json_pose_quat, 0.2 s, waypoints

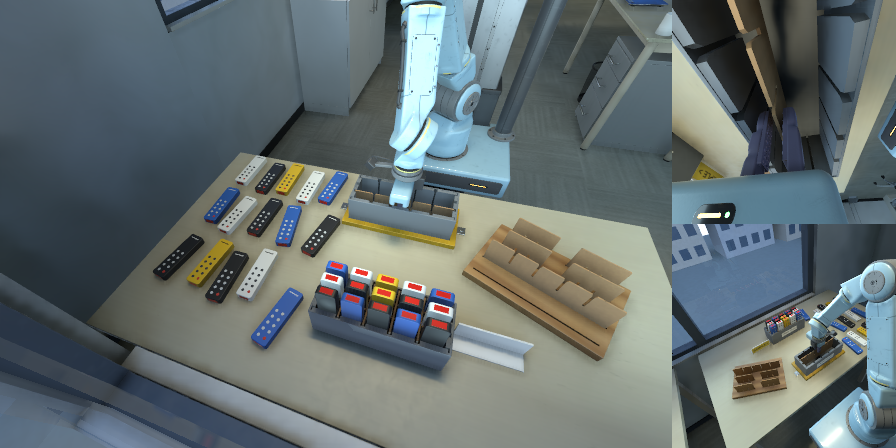R 433 -69 76, -1 -1 -100, -100 0 1, 13. Base. Camera 999 -17 624, -61 -26 -75, -33 94 -5
{"arm": {"position": [0.433, -0.069, 0.076], "rotation": [0.004, 0.709, -0.705, -0.001], "gripper": 0.013}, "base": [0.000, 0.000, 0.000]}

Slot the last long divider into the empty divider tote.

{"arm": {"position": [0.433, -0.069, 0.091]}}
